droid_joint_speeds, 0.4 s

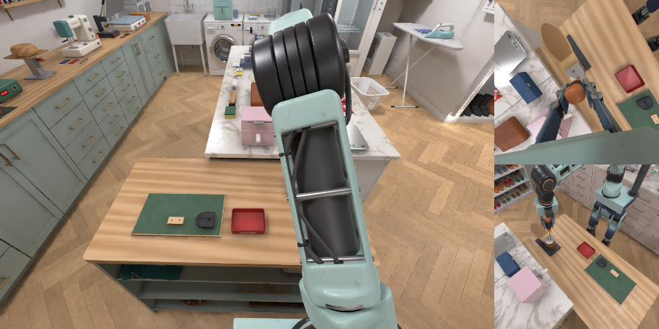R joints -25 38 -36 73 11 70 103, 624 -26 341, 8 -19 -98, -93 35 -15, 31. Torso joints 445. Base. Camera 2 137 765, 72 1 -69, 2 -100 0

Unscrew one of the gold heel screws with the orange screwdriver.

[0.10, 0.22, -0.16, -0.33, 0.32, 0.37, 1.07, 1.00, 0.000, 0.000, 0.000, 0.000]
